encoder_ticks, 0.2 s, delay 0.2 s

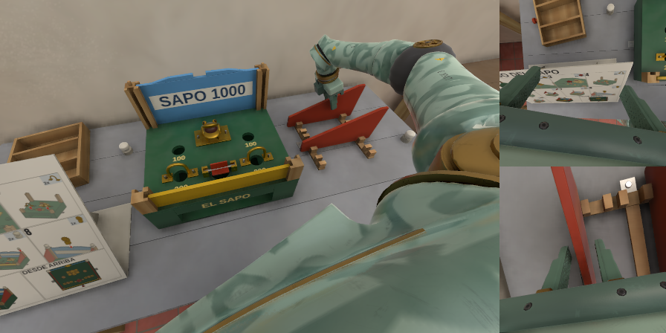R joints 79 60 -95 50 -136 91 79, 457 -652 90, -14 -38 -91, -94 33 0, 33. L joints 106 46 -67 108 133 -132 -109, 484 221 432, 44 -2 -90, -54 -80 -25, 110. Torso joints 405. Base. Head -34 54. Camera 104 -41 569, 48 -33 -81, -57 -82 0
2945,2726,965,2620,506,3085,2952,33,3251,2575,1288,3281,3562,551,809,110,405,0,0,2048,1656,2667

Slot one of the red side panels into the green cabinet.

2942,2725,966,2615,507,3082,2951,33,3251,2575,1288,3281,3562,551,809,110,405,0,0,2048,1656,2667
